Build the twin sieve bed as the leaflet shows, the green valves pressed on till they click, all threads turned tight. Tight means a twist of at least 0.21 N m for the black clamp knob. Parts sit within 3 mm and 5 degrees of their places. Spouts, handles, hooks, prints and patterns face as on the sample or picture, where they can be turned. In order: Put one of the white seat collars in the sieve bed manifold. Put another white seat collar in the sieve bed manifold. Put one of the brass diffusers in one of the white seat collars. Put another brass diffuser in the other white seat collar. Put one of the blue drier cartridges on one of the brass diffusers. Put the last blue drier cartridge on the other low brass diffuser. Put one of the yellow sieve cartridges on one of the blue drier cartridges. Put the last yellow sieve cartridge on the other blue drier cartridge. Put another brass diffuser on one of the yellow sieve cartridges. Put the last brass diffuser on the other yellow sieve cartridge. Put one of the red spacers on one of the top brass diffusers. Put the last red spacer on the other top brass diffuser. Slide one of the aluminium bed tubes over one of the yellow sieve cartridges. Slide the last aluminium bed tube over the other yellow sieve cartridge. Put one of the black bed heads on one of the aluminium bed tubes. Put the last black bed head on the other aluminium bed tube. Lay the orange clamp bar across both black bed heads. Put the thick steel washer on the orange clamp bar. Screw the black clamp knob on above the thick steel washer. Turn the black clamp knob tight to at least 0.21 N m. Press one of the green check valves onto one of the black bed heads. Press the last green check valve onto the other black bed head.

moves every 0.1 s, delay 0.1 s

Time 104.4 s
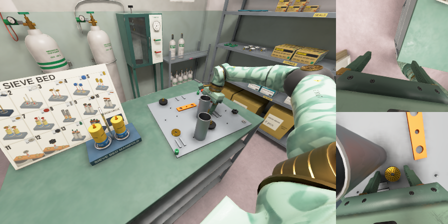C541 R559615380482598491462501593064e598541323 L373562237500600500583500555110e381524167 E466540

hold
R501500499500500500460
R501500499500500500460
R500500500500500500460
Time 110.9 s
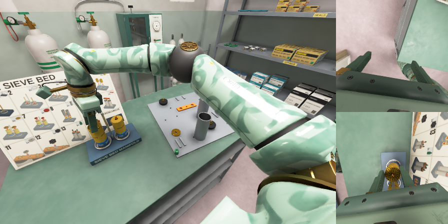C541 R436584324486598485430501572042e516528325 L373562237500600500583500555110e381524167 E466540

hold
hold
hold
R502497500
R503493502
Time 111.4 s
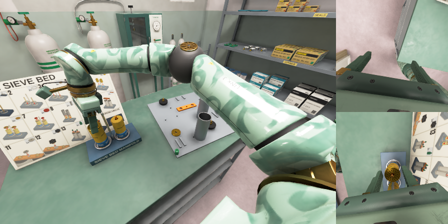C541 R436584324486598485430501572053e516528325 L373562237500600500583500555110e381524167 E466540

R509488507500498501500
R518484515499497501500
R530483522497495502500
R539485525496494503500
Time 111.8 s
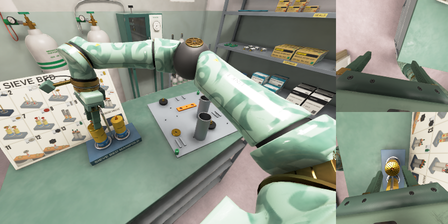C541 R441579328485598484428501570053e523525328 L373562237501600500583500555110e381524167 E466540

R546491524495492504511
R550501519495491504500
R551512514495491504500
R550520508494491503500
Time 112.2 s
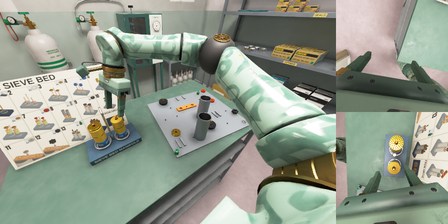C541 R461578337481595475421500561064e544527334 L373562237501600500583500555110e381524167 E466540

R548525505494491503500
R548528504494491503500
R549528503493491503500
R549527503493491503500
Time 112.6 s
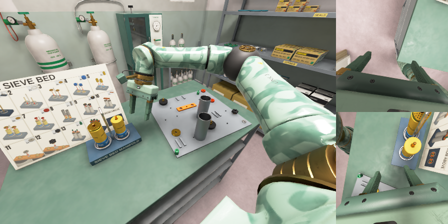C541 R481588338480592465413500550064e563535336 L373562237501600500583500555110e381524167 E466540

R549527503494491502500
R549526503494491502500
R546525503494491502500e526507494
R541523503494492501500e521506494
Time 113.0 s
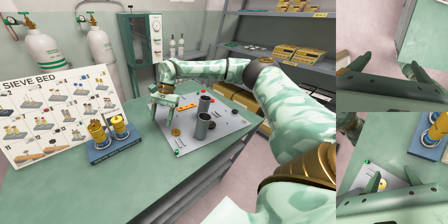C541 R501599339481587454408500538064e577541333 L373562237501600500583500555110e381523167 E466540

R532517503496494501500
R522511502497496500500
R512505501
R505502500499499500500
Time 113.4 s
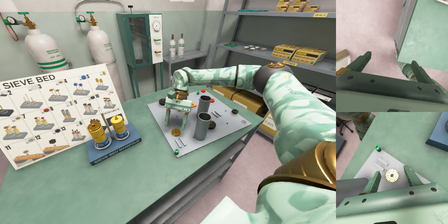C541 R513606340484584448405501531064e581542331 L373562237500600500583500555110e381524167 E466540

hold
hold
hold
hold
R500504499
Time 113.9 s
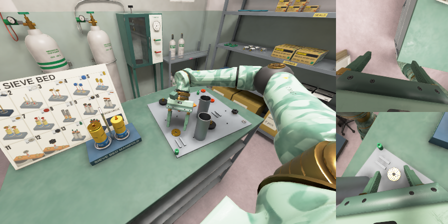C541 R514606340484583447405501530064e582543331 L373562237500600500583500555110e381524167 E466540

R500509499
R500514499
R500517500
R501514500501500500500
